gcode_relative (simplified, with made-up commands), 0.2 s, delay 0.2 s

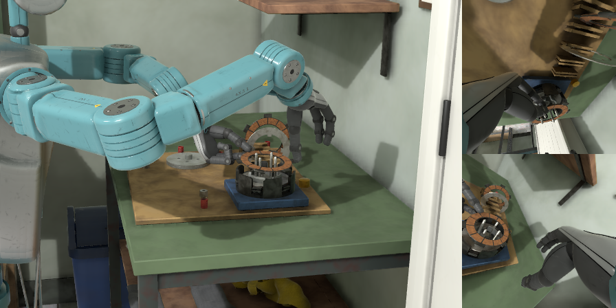R 585 -437 157, 15 7 -99, 88 44 17, 70, tips 15 4 124, 21 89 125, 4 89 125. L 550 -243 95, 58 -81 -6, 15 3 99, 0, tips 15 -39 124, 17 -52 126, 7 -45 63. Base. Camera -154 -1614 561, 42 86 -29, 90 -44 1

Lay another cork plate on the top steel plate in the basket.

T1 G91 G1 X0.0 Y0.0 Z0.0 A0.0 B0.0 C0.0 S70.6
T2 G91 G1 X-0.2 Y-0.2 Z-6.9 A0.4 B0.1 C0.0 S0.0
T2 M100 (thumb) 1.5 -0.8 0.0
